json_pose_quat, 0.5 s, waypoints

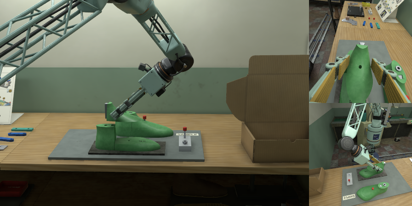R 873 -299 169, 11 73 -67, 99 -15 0, 73. Base. Camera -767 -541 662, 96 6 -27, 6 -100 -1
{"arm": {"position": [0.873, -0.299, 0.169], "rotation": [0.264, -0.695, -0.594, -0.307], "gripper": 0.073}, "base": [0.000, 0.000, 0.000]}

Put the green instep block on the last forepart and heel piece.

{"arm": {"position": [0.848, -0.329, 0.158], "rotation": [0.289, -0.648, -0.644, -0.287], "gripper": 0.063}}
